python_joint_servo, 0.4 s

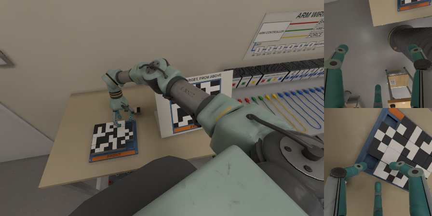R joints 82 5 -119 42 -84 88 114, 565 -73 56, -27 11 -96, 35 94 0, 60, tips 0 -38 146, 33 19 147, -33 19 146. L joints -8 127 15 117 -82 93 -87, 354 385 407, 0 0 -100, 0 -100 0, 142, tips 0 82 147, 71 -41 147, -71 -41 147. Torso joints 490. Base. Head -31 50. Camera 93 -37 671, 55 -33 -77, -52 -86 0
right.servo_j([1.427, 0.086, -2.080, 0.730, -1.460, 1.539, 1.996])
right.gripper.move(0.060)
right.move_thumb(0.000, -0.038, 0.146)
right.move_index(0.033, 0.019, 0.147)
right.move_middle(-0.033, 0.019, 0.146)
left.servo_j([-0.134, 2.219, 0.262, 2.043, -1.440, 1.628, -1.520])
left.gripper.move(0.142)
left.move_thumb(0.000, 0.082, 0.147)
left.move_index(0.071, -0.041, 0.147)
left.move_middle(-0.071, -0.041, 0.147)
torso.move(0.490)
base.move(0.000, 0.000, 0.000)
head.move(-0.542, 0.874)

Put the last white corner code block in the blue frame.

right.servo_j([1.494, 0.135, -2.101, 0.824, -1.454, 1.514, 1.894])
right.move_index(0.034, 0.020, 0.147)
right.move_middle(-0.032, 0.019, 0.146)
left.servo_j([-0.133, 2.220, 0.262, 2.042, -1.439, 1.629, -1.521])
